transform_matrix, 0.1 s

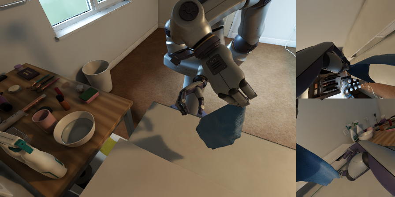R 517 127 875, 78 52 -34, 60 -78 19, 44, tips 17 22 136, 25 82 138, 5 82 138, -15 82 133. L 579 242 1064, -36 62 -69, -86 -51 -1, 0, tips 16 -46 138, 23 -59 139, 6 -57 139, -12 -53 133. Camera 924 191 1358, -56 -40 -73, -54 84 -5
right matrix: 0.172 0.599 0.782 0.517 0.352 -0.779 0.520 0.127 0.920 0.185 -0.345 0.875; gripper: 0.044; thumb: 0.017 0.022 0.136; index: 0.025 0.082 0.138; middle: 0.005 0.082 0.138; ring: -0.015 0.082 0.133
left matrix: 0.358 -0.862 -0.359 0.579 -0.594 -0.507 0.625 0.242 -0.720 -0.011 -0.694 1.064; gripper: 0.000; thumb: 0.016 -0.046 0.138; index: 0.023 -0.059 0.139; middle: 0.006 -0.057 0.139; ring: -0.012 -0.053 0.133

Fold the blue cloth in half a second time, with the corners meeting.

right matrix: 0.189 0.595 0.781 0.517 0.330 -0.788 0.520 0.131 0.925 0.160 -0.345 0.874; index: 0.025 0.081 0.138; middle: 0.005 0.081 0.138; ring: -0.014 0.082 0.133
left thumb: 0.020 -0.080 0.122; index: 0.021 -0.037 0.130; middle: 0.005 -0.046 0.133
